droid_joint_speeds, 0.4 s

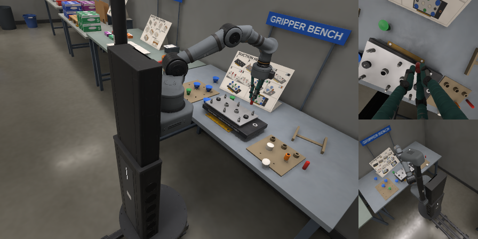R joints -45 67 54 58 -21 77 66, 634 -65 151, 5 -1 -100, 95 -32 5, 17. Torso joints 783. Base. Camera -408 -629 748, 53 61 -59, 79 -60 8

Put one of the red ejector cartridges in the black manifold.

[-0.71, 0.57, -0.42, 0.64, 0.07, -0.22, 0.21, 0.92, 0.000, 0.000, 0.000, 0.000]
